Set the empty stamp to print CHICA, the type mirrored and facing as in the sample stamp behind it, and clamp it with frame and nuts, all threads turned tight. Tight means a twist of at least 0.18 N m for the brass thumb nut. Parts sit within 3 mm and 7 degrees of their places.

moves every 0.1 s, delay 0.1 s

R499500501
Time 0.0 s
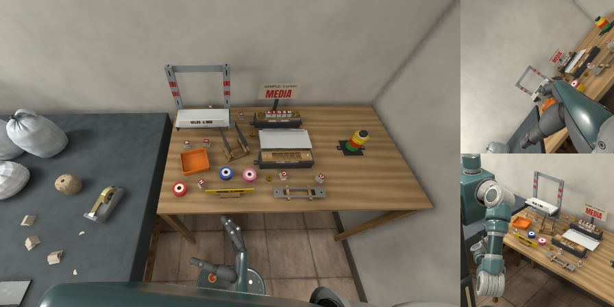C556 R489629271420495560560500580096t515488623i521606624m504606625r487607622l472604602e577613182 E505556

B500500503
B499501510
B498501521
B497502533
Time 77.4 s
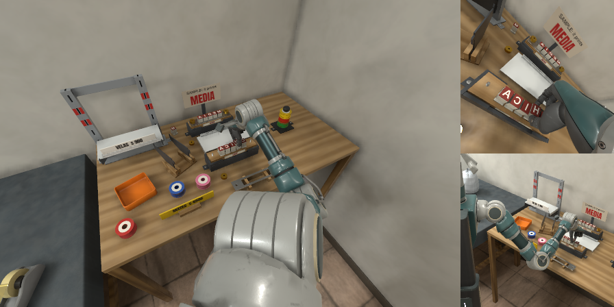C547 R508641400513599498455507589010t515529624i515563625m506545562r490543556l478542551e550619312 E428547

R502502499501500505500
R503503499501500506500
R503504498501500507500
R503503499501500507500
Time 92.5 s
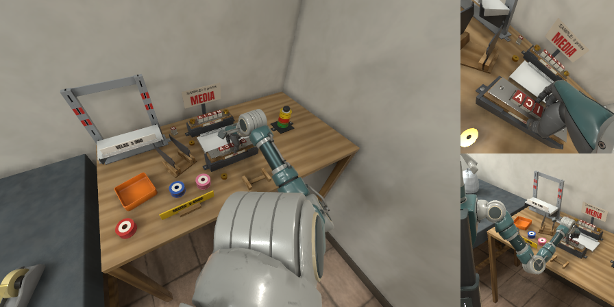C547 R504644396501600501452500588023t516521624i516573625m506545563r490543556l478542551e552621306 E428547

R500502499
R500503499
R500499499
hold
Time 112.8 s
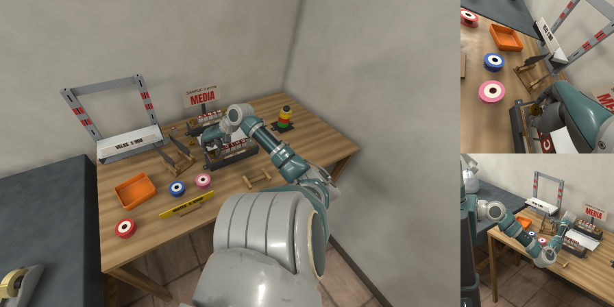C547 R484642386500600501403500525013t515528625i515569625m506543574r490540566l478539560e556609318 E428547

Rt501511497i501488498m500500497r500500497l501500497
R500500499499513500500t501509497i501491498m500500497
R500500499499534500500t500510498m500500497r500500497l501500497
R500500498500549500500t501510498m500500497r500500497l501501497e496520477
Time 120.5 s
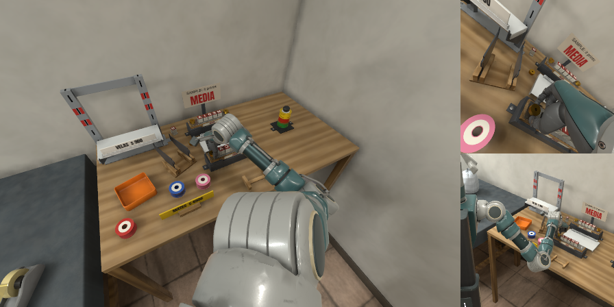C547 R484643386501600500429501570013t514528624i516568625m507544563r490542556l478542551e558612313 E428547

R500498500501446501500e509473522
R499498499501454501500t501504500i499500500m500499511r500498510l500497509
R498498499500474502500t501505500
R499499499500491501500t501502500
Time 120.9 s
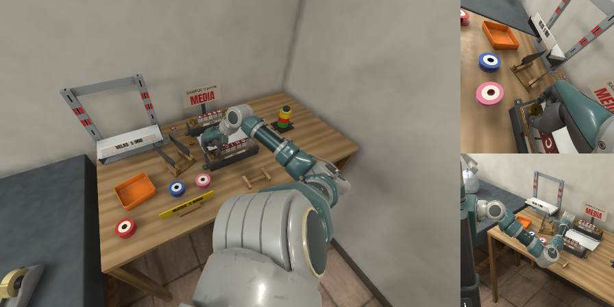C547 R484643385500600500403500526011t514529625i515568625m507543571r490540564l478539558e560604320 E428547

Rt501504499i501495499r500500502l501500501
Rt502510497i502489498m500501498r500500497l501501498
R499500499500501500500t502514495i502485496m500500497
R500499499500509500500m500500497r500500497l501500497
R500500499499529500500t501515496m500500497r500500497l501500497
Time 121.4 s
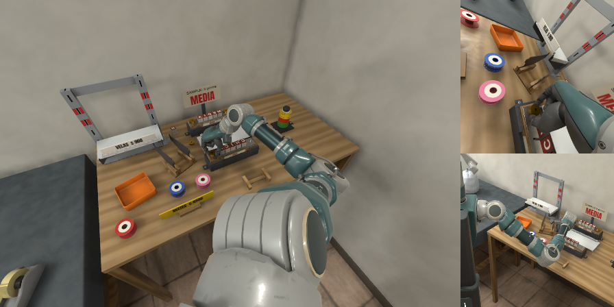C547 R484643385500600500404500529009t515530624i515565625m507543571r490540563l479539557e560604319 E428547

R500500498499546499500m500500497
R500499498500552499500t502514496m500500497r500500497l500500498e493522482
R500500499500553500500m500500497r500501497l500500498
R500500499500554500500
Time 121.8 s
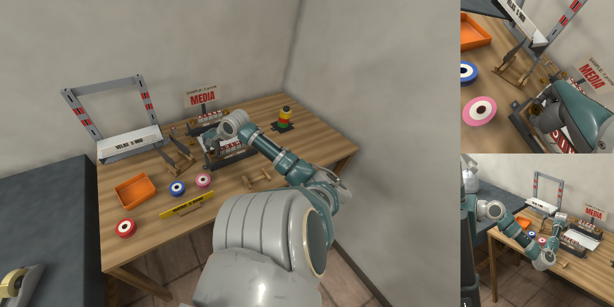C547 R484643385500600500439500579009t514531624i515565625m507543568r490540560l479539555e558613312 E428547

R500500499500555500500t503514496m500500497r500501497l500501498
R500500499499556499500
R500500499499551499500t501510498i501491498
R500500499500532499500t500503499i500497499m500500501r500500501l500499501
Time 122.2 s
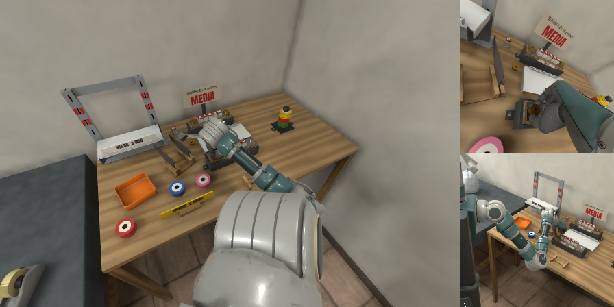C547 R484643385499600500522500597009t515530624i515565625m507543564r490541557l478540552e541623313 E428547

R500500499500512499500t500499500i500501500m500500502
Ri500502500
R501500499499494500500t501499500i500502500
R501500499500474500500
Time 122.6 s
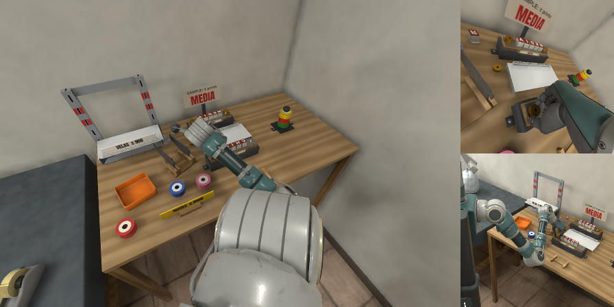C547 R484643385500600500532500595012t514528624i515567625m507543566r490541558l478539553e539624314 E428547

R501499499500455500500t500499500e542483494
R502499499501446500500i500499500
R501498500501444501500
R500499499501445501500
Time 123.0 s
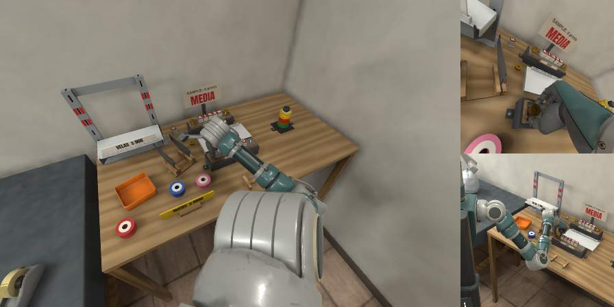C547 R484643385501600500469501595013t514527624i515568625m507543566r490541558l478539553e556615312 E428547

R499498500501446501500
R499498500501447501500i500498500
R499498500501449501500t500502500i501500500m499500508r500499508l501500506e500478523
R499498500500466502500t501505500i500501500
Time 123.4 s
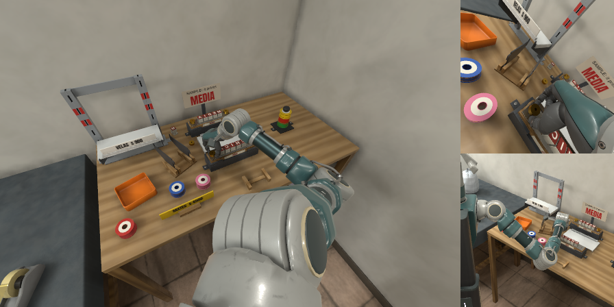C547 R484643386501600500407501537013t514528624i515568625m507543568r490540560l478539555e562603320 E428547

R499498499500486501500
Rt501502500i500498500
Rt501507498i501492499m500500499r500501499l500500499
Rt501512496i501487497m500500497r500500497l500500497
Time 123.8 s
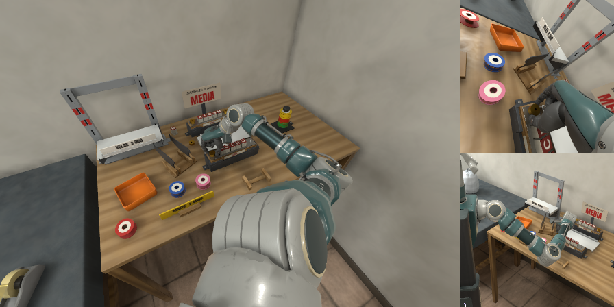C547 R484643385500600500403500525011t515529625i515568625m506543574r490540566l479539559e561602321 E428547

R499500499500503500500t501514495i501487496l501500497
R500500499500520500500t501515495i501486496m500500497r500500497
R500500499499538500500i502487497m500500497r500500497l501501498
R501499499499549500500m500500497r500500497l500500498
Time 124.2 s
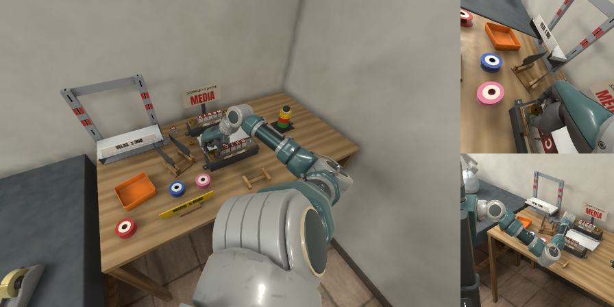C547 R484643385500600500410500543009t514531624i515565625m506543570r490540563l479539556e563604317 E428547

R500500499500552500500t502514496m500500497r500500497l500500498e489524485
R500500499500554500500m500500497r500500497l500500498
R500500499500555499500
R500500499499556499500m500500497r500501498l500501498
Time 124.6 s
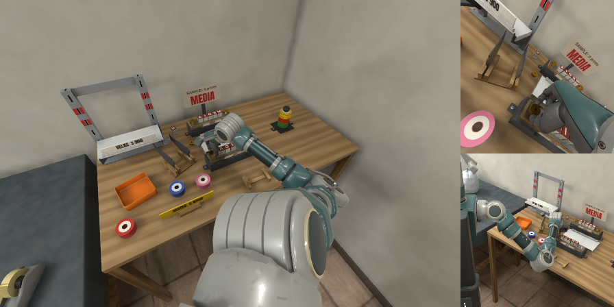C547 R484643385500600500474500597009t514531624i515565625m506543566r490540559l479540553e555615313 E428547

R500500499499556499500t503513496
R500500499500542499500t501506499i501494499m500500499
R500499499500521499500t499500500i500501500m500500502r500499501l500499501
R501500499t500499500i500501500m500500502
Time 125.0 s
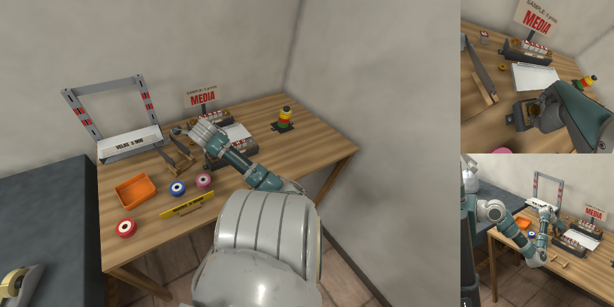C547 R484643385499600501533499595010t513530624i516566626m506543565r491540558l479540552e541622315 E428547

R501500499499500499500t501499500i500502500
R501500499500484499500t501499500i500502500
R501500499500463500500
R502499499500449501500i500500499e546479493
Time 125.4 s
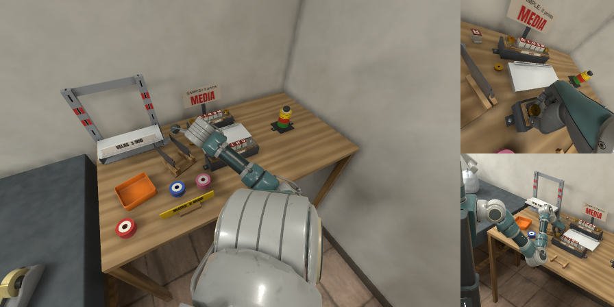C547 R484643385501600500509500600013t514528624i516568625m506543566r491540559l478539553e547620314 E428547

R501498500501444501500i500499500
R500498500501444501500
R499498500501446501500
R499498500501447501500
